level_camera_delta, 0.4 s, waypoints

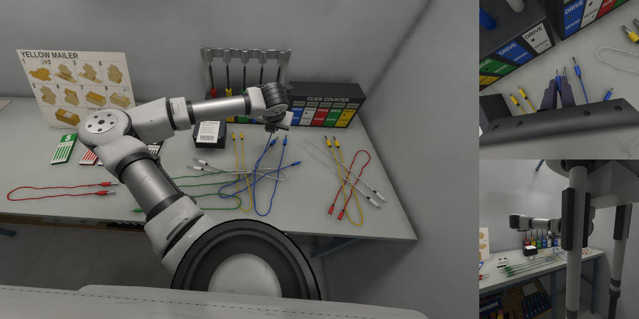R 128 470 489, 20 86 47, 93 -1 -37, 10. Base. Head 4 54. Camera 574, 0 81 59, 100 0 0

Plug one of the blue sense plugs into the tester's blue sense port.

R468526539500470500490 B500500500 E499500
